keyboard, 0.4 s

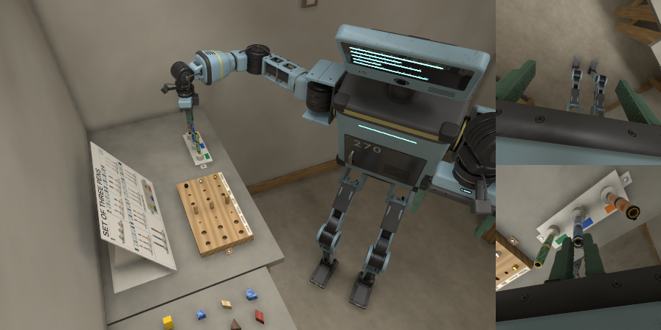R -253 826 1160, 0 100 0, -1 0 100, 15. L 395 576 444, 0 100 0, -85 0 53, 110. Base. Camera 988, -1 68 73, 100 2 0

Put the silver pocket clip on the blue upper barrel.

R> f3 s1 x3
